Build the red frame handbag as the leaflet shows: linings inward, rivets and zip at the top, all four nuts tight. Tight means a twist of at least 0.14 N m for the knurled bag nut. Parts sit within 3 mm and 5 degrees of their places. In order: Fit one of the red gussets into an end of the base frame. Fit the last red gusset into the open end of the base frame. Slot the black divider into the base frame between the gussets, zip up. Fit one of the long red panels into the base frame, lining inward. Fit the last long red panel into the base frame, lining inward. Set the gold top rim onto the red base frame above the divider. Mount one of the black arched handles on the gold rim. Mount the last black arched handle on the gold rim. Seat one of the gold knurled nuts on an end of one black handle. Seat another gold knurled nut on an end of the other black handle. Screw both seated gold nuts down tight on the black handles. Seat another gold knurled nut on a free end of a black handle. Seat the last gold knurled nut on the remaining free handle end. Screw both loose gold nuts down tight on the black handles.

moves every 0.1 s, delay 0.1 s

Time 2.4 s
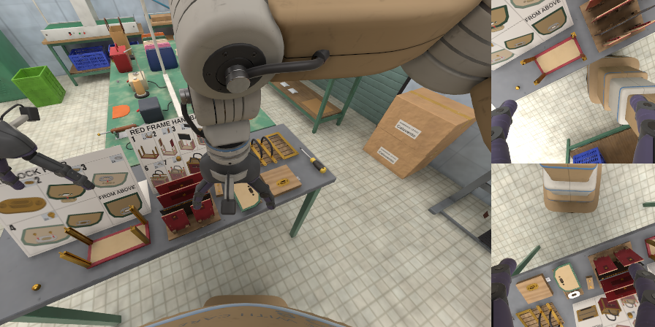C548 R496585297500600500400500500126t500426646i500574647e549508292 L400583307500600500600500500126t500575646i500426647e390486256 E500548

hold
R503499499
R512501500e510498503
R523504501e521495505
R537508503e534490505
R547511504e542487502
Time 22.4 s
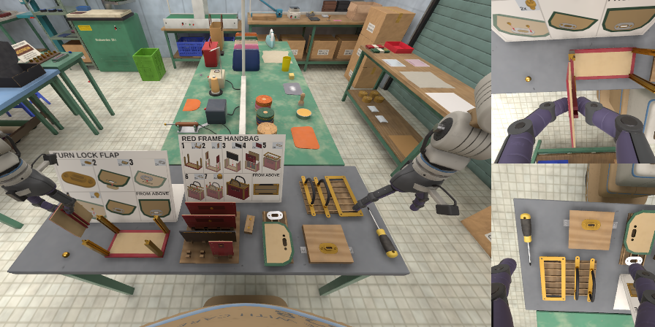C548 R593610309500600500400500500126t500426646i500574647e628519274 L378619311500600499600500500002t500510646i500491646e368529263 E500548

hold
L500501498501501499500
L500505498502502497500
L500509498
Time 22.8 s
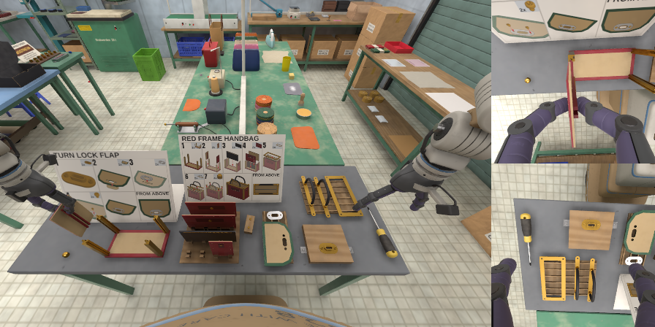C548 R593610309500600500400500500126t500426646i500574647e628519274 L378620312502600501600498499002t500510646i500491646e367530262 E500548

L500510498
L501506498
hold
hold
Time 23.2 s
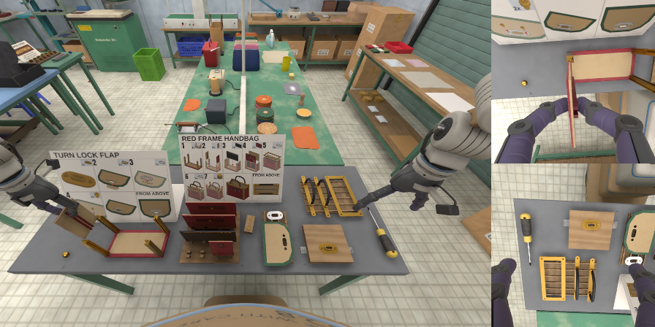C548 R593610309500600500400500500126t500426646i500574647e628519274 L378623311503600501600497498002t500510646i500491646e367532262 E500548

hold
hold
L501498499
L502498499
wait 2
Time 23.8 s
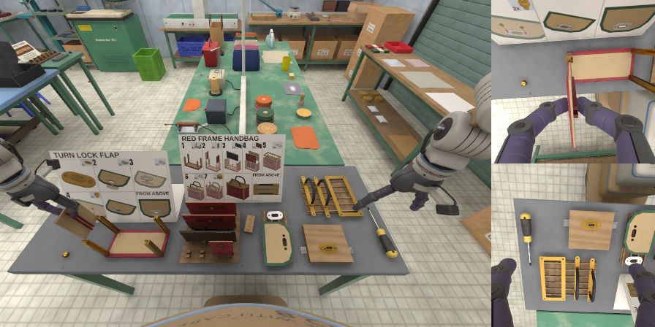C548 R593610309500600500400500500126t500426646i500574647e628519274 L378623311503600501600497498002t500510646i500491646e367531262 E500548

L501498499
hold
hold
L500498499499501500500
L499499499
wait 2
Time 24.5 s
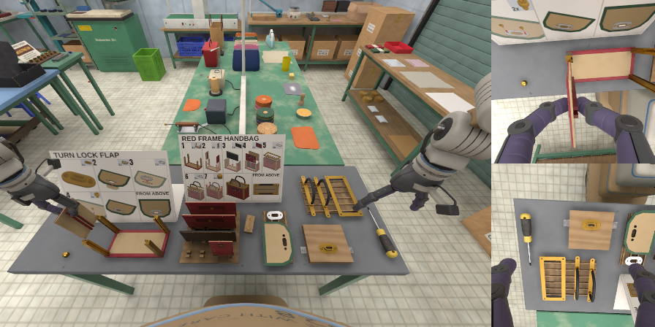C548 R593610309500600500400500500126t500426646i500574647e628519274 L378623311503600500600497497002t500510646i500491646e367531263 E500548

hold
L501501498
L501505498
L501508498499500501500
L500509498
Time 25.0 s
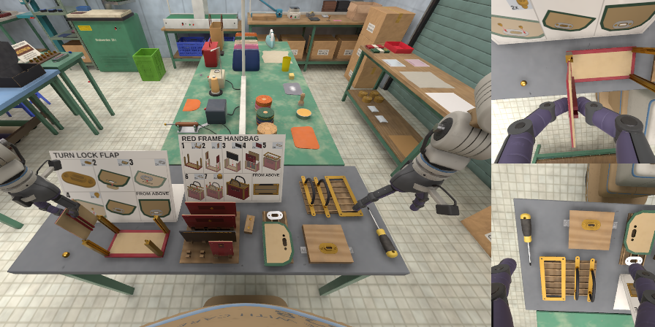C548 R593610309500600500400500500126t500426646i500574647e628519274 L378625311503600500600497497002t500510646i500491646e367532264 E500548

L501509499
L501511499501500500500
L500517499
L500525498
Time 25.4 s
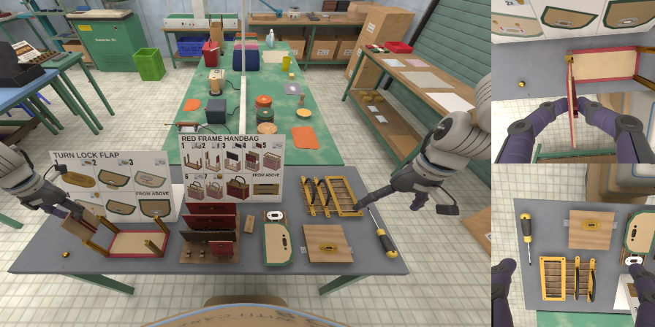C548 R593610309500600500400500500126t500426646i500574647e628519274 L378630311502600499600498497002t500510646i500491646e368534265 E500548

L501530499
L501532499
L501532499
L500532498
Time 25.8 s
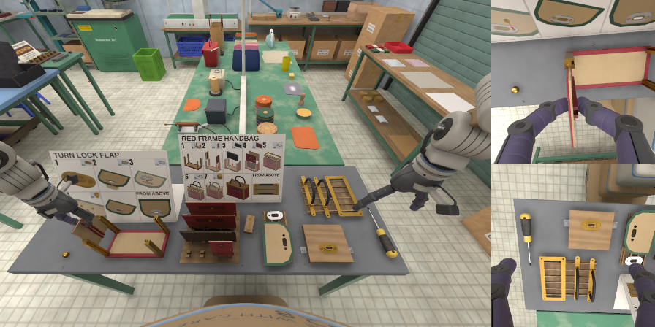C548 R593610309500600500400500500126t500426646i500574647e628519274 L378643311502600499600498497002t500510646i500491646e370540269 E500548

L500525499
L501518499
L501512499
L501508498
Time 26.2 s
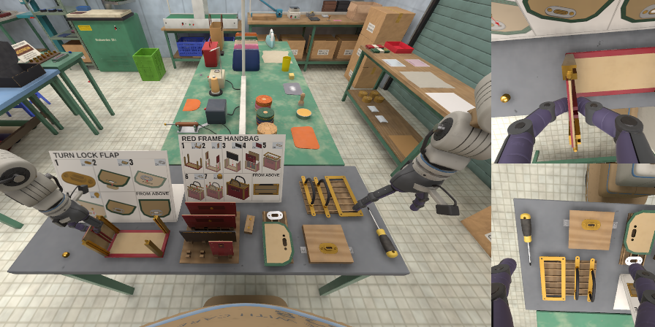C548 R593610309500600500400500500126t500426646i500574647e628519274 L378654311502600499600498497002t500510646i500491646e372545272 E500548

L501504499
hold
hold
Lt500486493i500520490
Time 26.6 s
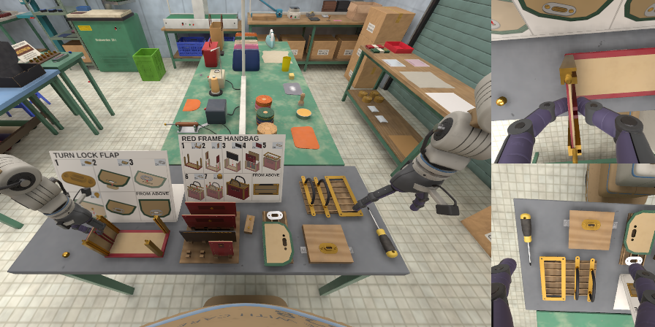C548 R593610309500600500400500500126t500426646i500574647e628519274 L378655311502600500600498497004t500510646i500490646e372546272 E500548

Lt500495498i500507497
Lt500501500i500499500
Lt500503500i500497500
Lt500505500i500496500
Lt500508500i500493500
Lt500506500
Li500496500
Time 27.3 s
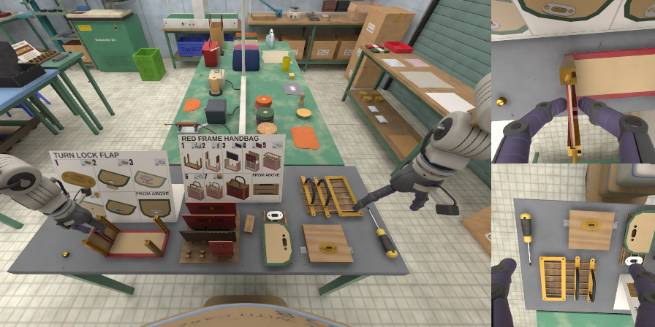C548 R593610309500600500400500500126t500426646i500574647e628519274 L378656311502600500600498497016t500517646i500484646e372546272 E500548

Li500499500
hold
hold
L500487499t500501500i500499500
L501476499
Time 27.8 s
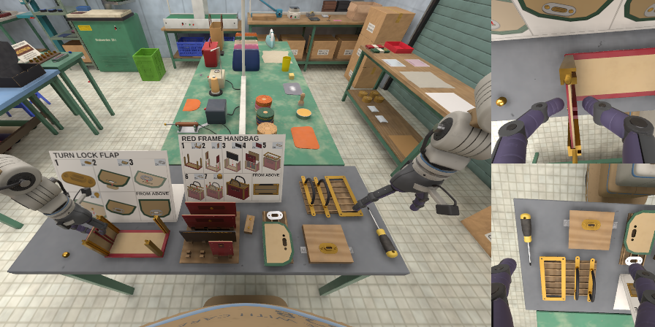C548 R593610309500600500400500500126t500426646i500574647e628519274 L378654311502600500600498497020t500519646i500482647e372545271 E500548

L504466498
L508463497500498500500
L518471497499492500500
L528484497499486500500
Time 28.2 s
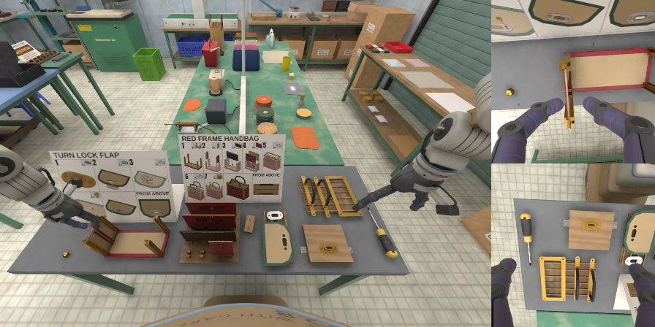C548 R593609309500600500400500500126t500426646i500574647e628519274 L381641311502600500600498502022t500520646i500481647e369539267 E500548

L538493497499482500500
L542498496499481500500
L544500494499481500500
L546500494499481500500
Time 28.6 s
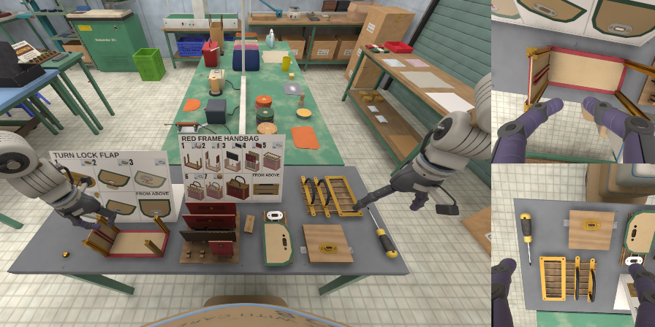C548 R593610309500600500400500500126t500426646i500574647e628519274 L398640309502600500596498528022t500520646i500481647e372540272 E500548

L545500495500481500500
L545500495500480500500
L545500495500480500500
L544500495500480500500
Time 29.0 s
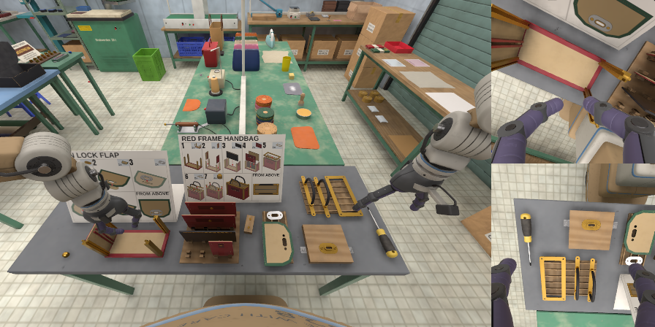C548 R593610309500600500400500500126t500426646i500574647e628519274 L416640308501600500585499553022t500520646i500481647e379542281 E500548

L544500495500480500500
L544500495500480500500
L545500494500480500500
L545500495500480499500e535503523
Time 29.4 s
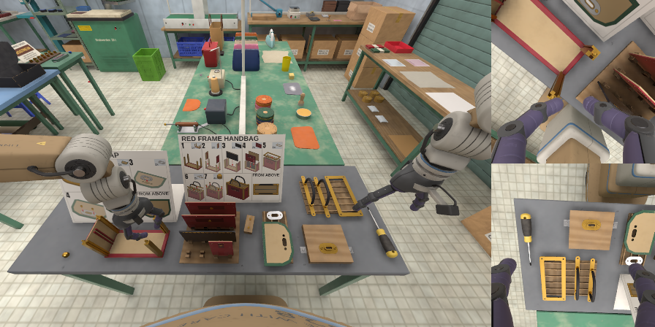C548 R593610309500600500400500500126t500426646i500574647e627519274 L435641306500600500566499575022t500520646i500481647e391545291 E500548

L543500495500481499500e537503521
L544500495500481500500e538506519
L544501495500480500500
L544500495500480500500
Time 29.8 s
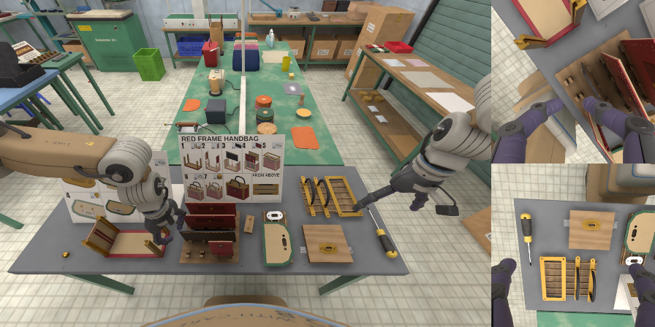C548 R592610309500600500400500500126t500426646i500574647e627519274 L453642305500600500544500590022t500520646i500481647e406547299 E500548

L544500495500480500500
L544500495500480500500e545502510
L543500495500480500500e543500507
L541500495500482500500e545495505
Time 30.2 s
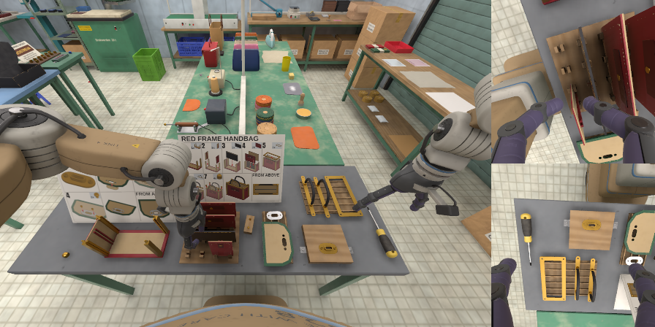C548 R592610309500600500400500500126t500426646i500574647e627519274 L471642303500600500516500599022t500520646i500481647e424549303 E500548

L533500495500485500500
L524500496500489500500
L512499498501494499500
L503499499
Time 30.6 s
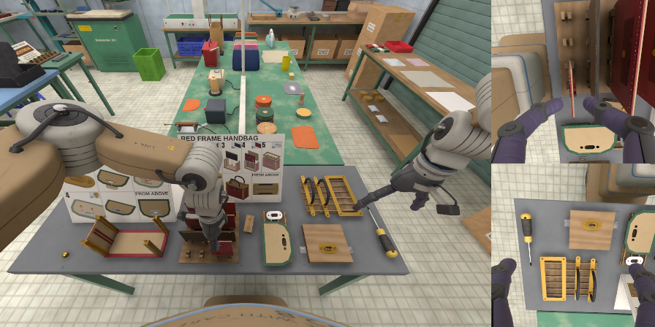C548 R592609309500600500400500500126t500426646i500574647e627519274 L482642302500600500500500600022t500520646i500481647e435548303 E500548

hold
L499499499500500500500
hold
hold
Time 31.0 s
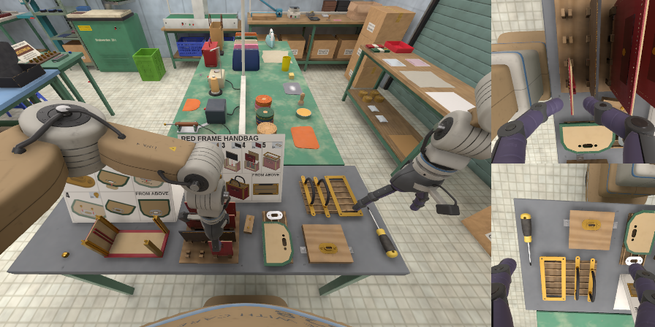C548 R592609309500600500400500500126t500426646i500574647e627519274 L482642302500600500500500600022t500520646i500481647e435549303 E500548

hold
hold
L497499499
L496499499
hold
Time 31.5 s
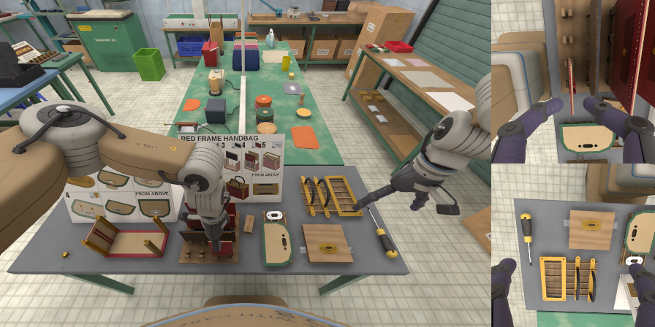C548 R592609309500600500400500500126t500426646i500574647e627519274 L482642302500600500500500600022t500520646i500481647e435549303 E500548

hold
hold
L499508499
L499518499
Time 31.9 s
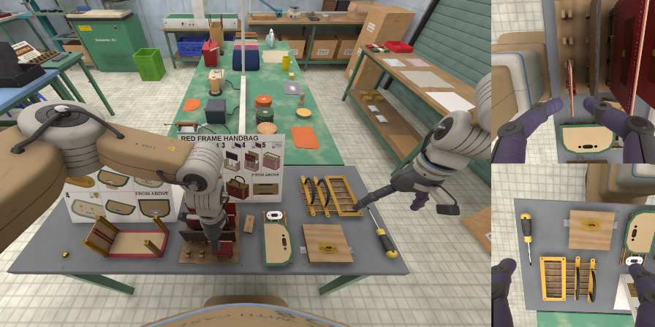C548 R592609309500600500400500500126t500426646i500574647e627519274 L482644302500600500500500600022t500520646i500481647e435549303 E500548

L500524499500500499500
L500524499
L499520499
L499515498
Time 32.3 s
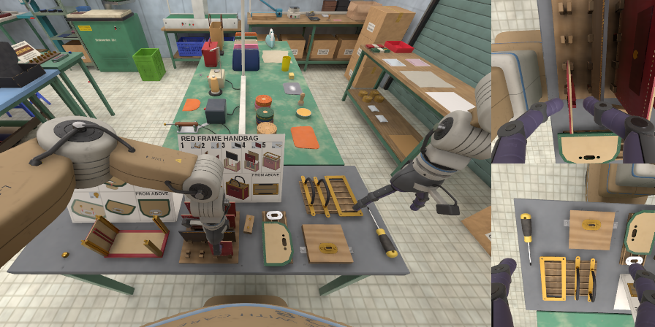C548 R592609309500600500400500500126t500426646i500574647e627519274 L482654302500600500500500600022t500520646i500481647e436556302 E500548

L499508498
hold
hold
hold
hold
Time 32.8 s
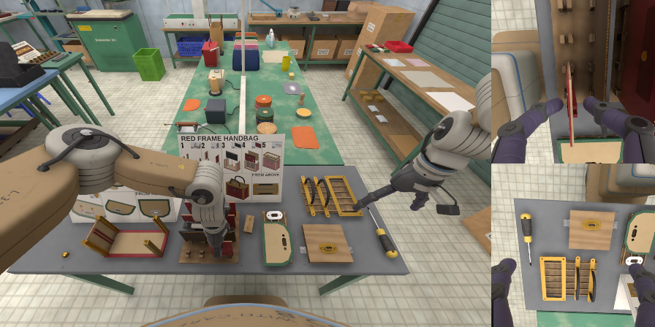C548 R592609309500600500400500500126t500426646i500574647e627519274 L482656302500600500500500600022t500520646i500481647e436558301 E500548

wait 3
L500499499t500496500i500505500
hold
Lt500496500i500505500
Lt500496500i500505500
Lt500496500i500505500
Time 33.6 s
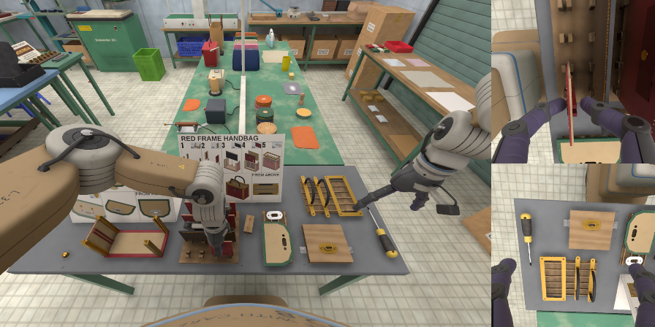C548 R592609309500600500400500500126t500426646i500574647e627519274 L482656302500600500500500600013t500515646i500486647e436558301 E500548

Lt500496500i500505500
Lt500496500i500505500
Lt500498499i500505498
Lt500491496i500515493
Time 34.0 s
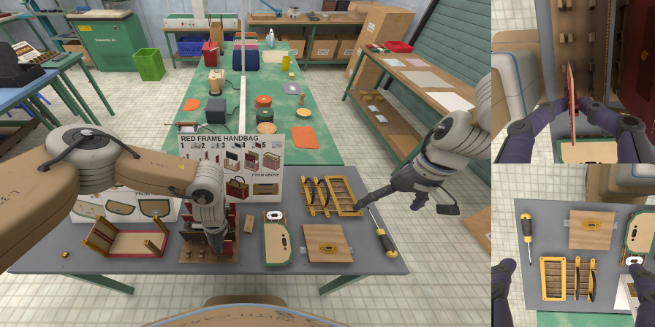C548 R592609309500600500400500500126t500426646i500574647e627519274 L482656302500600500500500600006t500512646i500489647e436558301 E500548

Lt500484492i500525486
Lt500482491i500527485
Lt500482491
hold
L499498499t500482491
hold
L499492499
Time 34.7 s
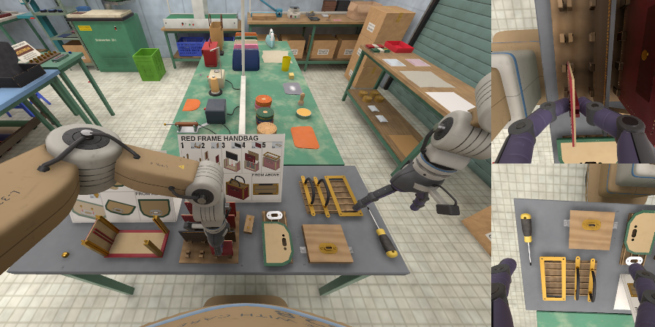C548 R592609309500600500400500500126t500426646i500574647e627519274 L482656302500600500500500600002t500511645i500491646e436558301 E500548

L499482499
L499470499
L499460499
L499454499e500462505
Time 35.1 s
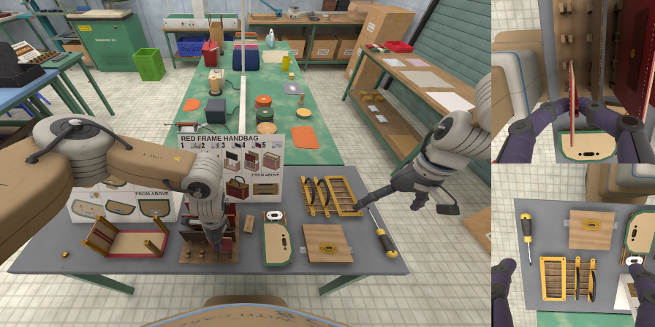C548 R592609309500600500400500500126t500426646i500574647e627519274 L482645302501600501500499600002t500511645i500491646e434551303 E500548

L499452499e501455504
L498452498e501452500
L498452498e498457498
L496457499499499501500e497462496
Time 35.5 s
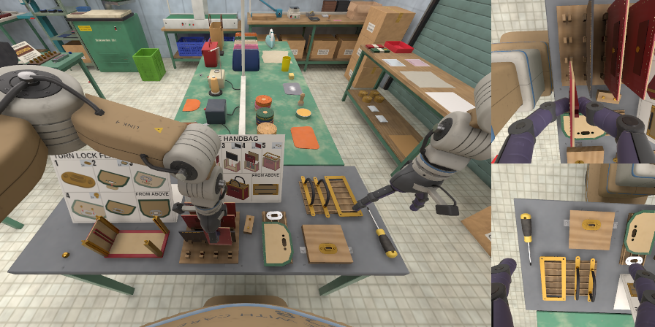C548 R592610309500600500400500500126t500426646i500574647e627519274 L482626302501600501500499600002t500511645i500491646e434533303 E500548

L491464501499497500500e493465494
L486475501499492500500e487475495
L481484501499486500500e484485496
L479491501499482500500e481496498
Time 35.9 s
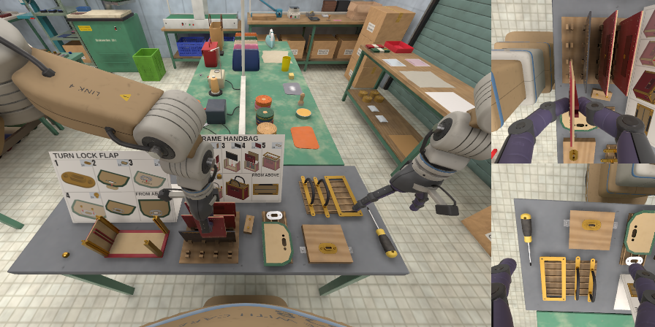C548 R592610309500600500400500500126t500426646i500574647e627519274 L477615303501600500488500599002t500511645i500491646e428522301 E500548

L476495503500480500500e479500498
L475497503500480500500
L474498503500480501500
L474497502499480501500
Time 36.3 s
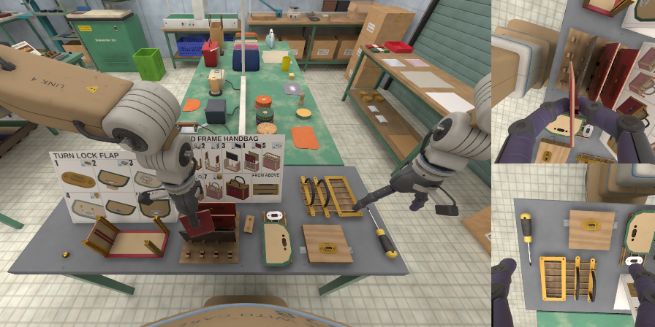C548 R592610309500600500400500500126t500426646i500574647e627519274 L467614305500600500461500592002t500511645i500491646e419522300 E500548

L474497502500481500500
L474497502500480500500e477496493
L473497503500480500500e480491491
L474496503500480500500e481492491
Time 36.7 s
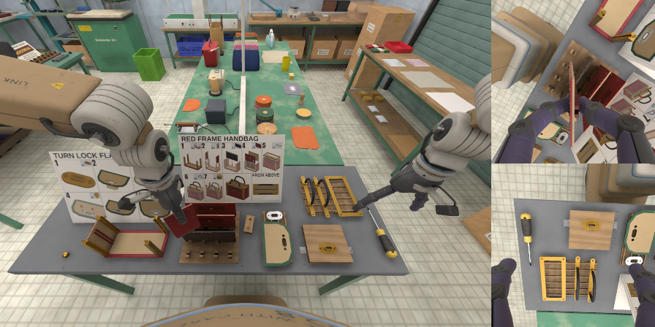C548 R592610309500600500400500500126t500426646i500574647e627519274 L457613306500600500437500577002t500511645i500491646e410520297 E500548

L474497503500480500500
L474497503500481501500
L474497503500480501500
L474497503500480500500
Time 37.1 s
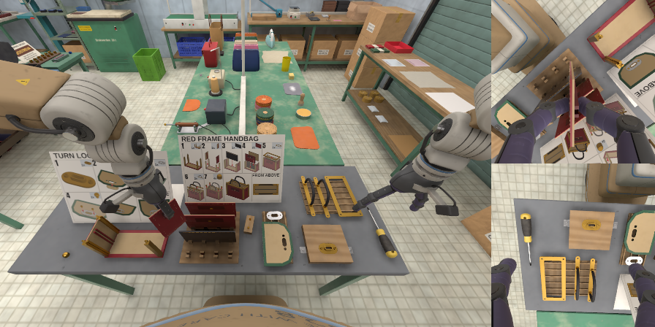C548 R592610309500600500400500500126t500426646i500574647e627519274 L447613308500600500417500556002t500511645i500491646e401520293 E500548

L474497502500480500500
L474497502500481500500
L474497503500480500500
L475497503500480501500
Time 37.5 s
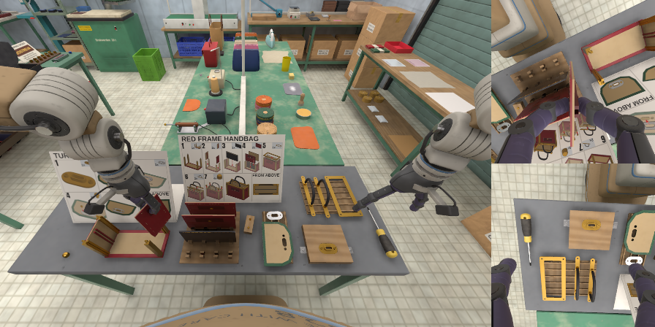C548 R592610309500600500400500500126t500426646i500574647e627519274 L436612309500600500405500531002t500511645i500491646e392521289 E500548

L476498502501481501500
L478501502501482500500
L481506502500484500500
L485512501500488500500e495505497
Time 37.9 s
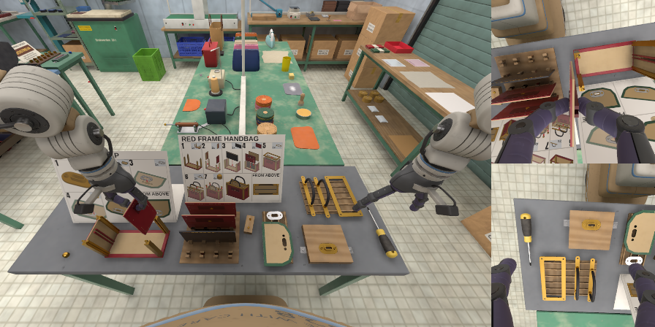C548 R593610309500600500400500500126t500426646i500574647e628519274 L427613311500600500400500505002t500511645i500491646e386523285 E500548

L491517500e497508500
L496514499
L499507499
hold
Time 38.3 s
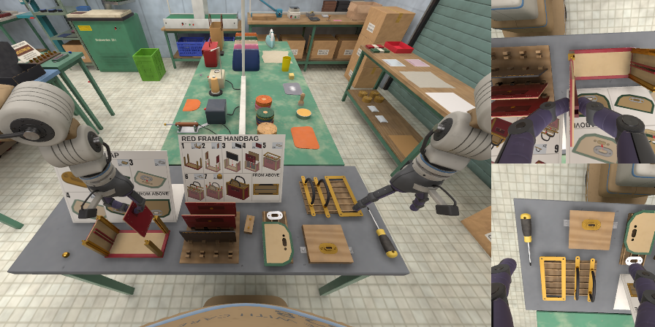C548 R593610309500600500400500500126t500426646i500574647e628519274 L425618311500600500400500500002t500511645i500491646e385525284 E500548

hold
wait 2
L500503498500497501500
L501507498501495503500
L501511498501495502500
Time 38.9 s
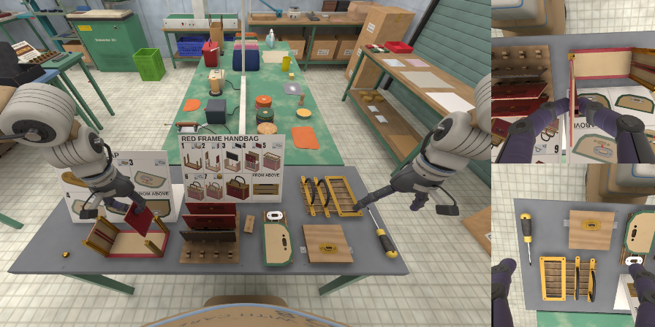C548 R593610309500600500400500500126t500426646i500574647e628519274 L425620311499600500400499498002t500511645i500491646e386526286 E500548

L501511499500498501500
L500507499
hold
L499499498
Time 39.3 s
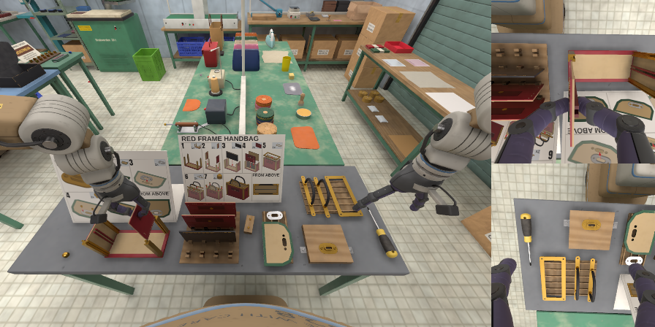C548 R593610309500600500400500500126t500426646i500574647e627519274 L425624311497600500400497495002t500511645i500491646e387528287 E500548

hold
hold
L500502499
L500506499
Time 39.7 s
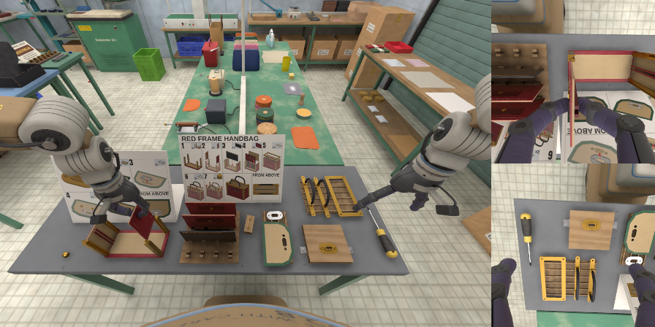C548 R593610309500600500400500500126t500426646i500574647e627519274 L425624311497600500400497495002t500511645i500491646e387529287 E500548

L500508499
L500509498
L500510499
L499512499501500499500
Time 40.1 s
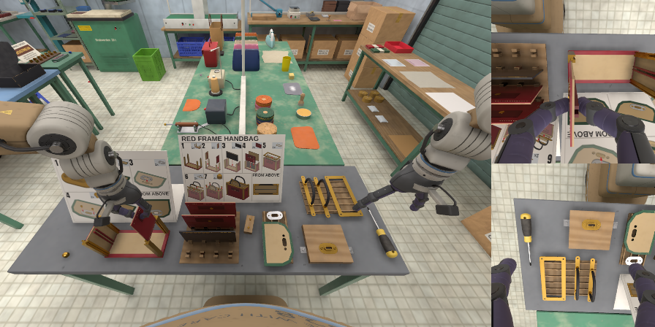C548 R593610309500600500400500500126t500426646i500574647e627519274 L425628311497600500400497495002t500511645i500491646e387531288 E500548

L499518499
L499525498
L500530498
L500532499e508519507
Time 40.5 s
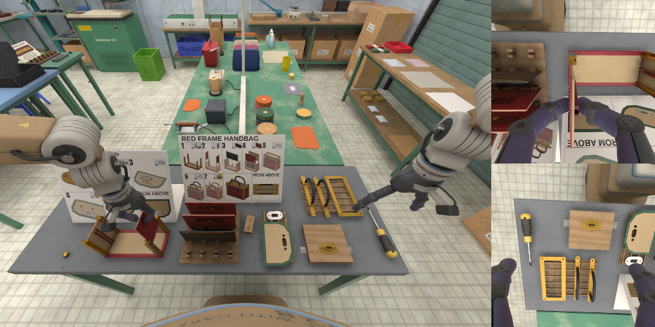C548 R593610309500600500400500500126t500426646i500574647e627519274 L425637311498600501400498495002t500511645i500491646e388538289 E500548

L500532499
L500531499
L500526498
L500518498e502520499
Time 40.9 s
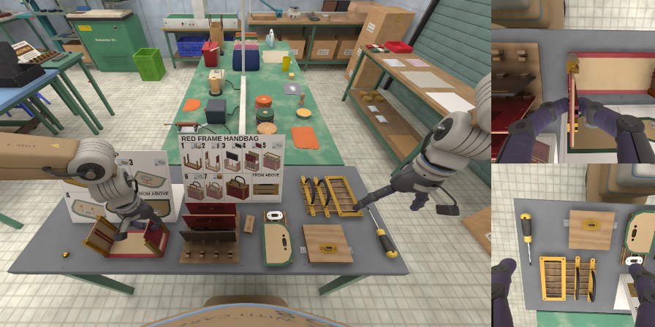C548 R593610309500600500400500500126t500426646i500574647e627519274 L425650311498600500400498495002t500510645i500491646e391546291 E500548

L499512499
L499508499
L500504499
hold
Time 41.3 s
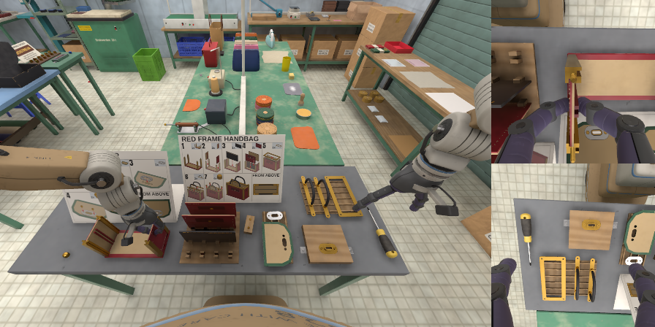C548 R593610309500600500400500500126t500426646i500574647e628519274 L425656311498600501400498495002t500510645i500491646e391550290 E500548

hold
Lt500491496i500513494
Lt500501500i500501500
Lt500502500i500498500
Lt500504500i500496500
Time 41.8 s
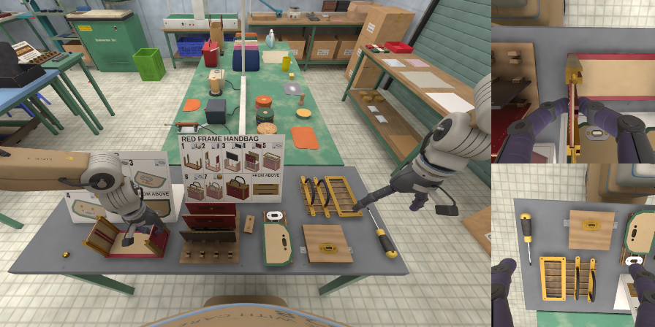C548 R592610309500600500400500500126t500426646i500574647e627519274 L425656311498600501400498495006t500512645i500490646e391550290 E500548

Lt500506500i500492500
Lt500507500i500492500
Lt500503500i500495500
hold
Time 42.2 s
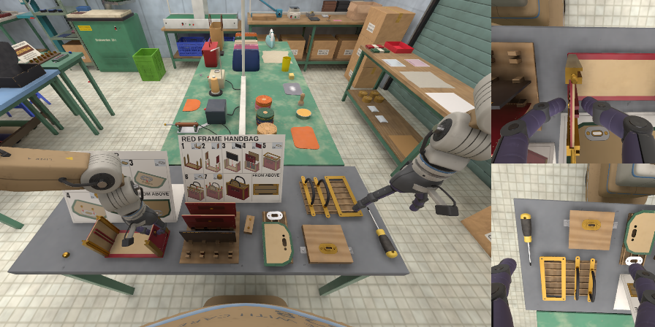C548 R593610309500600500400500500126t500426646i500574647e627519274 L425656311498600501400498495020t500519645i500482646e391550290 E500548

hold
hold
L500488499t500499500i500503499
L500477499t500495499i500510497
